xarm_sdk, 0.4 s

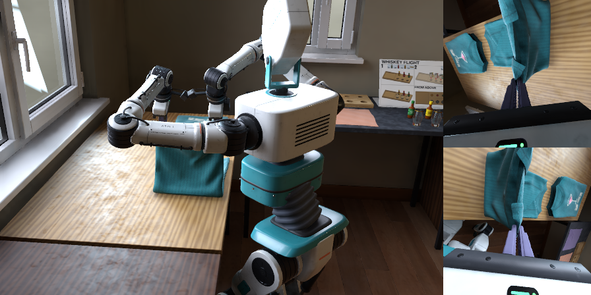R 329 37 1031, 30 -33 -89, 61 -66 45, 6. L 481 178 1029, 37 -25 -90, -61 66 -44, 5. Base. Camera -858 1111 1651, 68 -62 -39, -67 -74 2
right.set_servo_cartesian([328.6, 37.2, 1030.8, 153.5, 0.4, 42.7])
right.set_gripper_position(42)
left.set_servo_cartesian([481.3, 178.3, 1029.2, -153.9, 4.9, -134.7])
left.set_gripper_position(34)
base.move(0.0, 0.0, 0.0)

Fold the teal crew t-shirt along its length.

right.set_servo_cartesian([340.9, 24.7, 1026.3, 154.4, 0.6, 42.3])
right.set_gripper_position(45)
left.set_servo_cartesian([494.3, 165.3, 1026.0, -154.4, 5.3, -135.1])
left.set_gripper_position(0)
base.move(-0.1, 0.0, 0.0)
